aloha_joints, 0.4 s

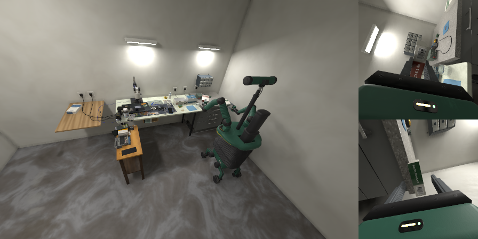R joints 46 75 27 83 -43 -56 85, 745 -416 18, 100 0 1, -1 0 100, 80. L joints 59 25 29 126 -68 -65 114, 581 261 234, 89 -47 -1, -1 0 -100, 33. Torso joints 470. Base. Camera -871 1218 1105, 74 -29 -61, -28 -95 12
[1.028, 0.443, 0.513, 2.203, -1.192, -1.136, 1.982, 0.30, 0.807, 1.309, 0.475, 1.445, -0.747, -0.974, 1.490, 0.73, 0.470, 0.000, 0.000, 0.000]

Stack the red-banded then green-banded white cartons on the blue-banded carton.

[1.029, 0.444, 0.513, 2.204, -1.191, -1.141, 1.979, 0.21, 0.745, 1.367, 0.484, 1.279, -0.749, -0.889, 1.536, 0.73, 0.470, 0.000, 0.000, 0.000]
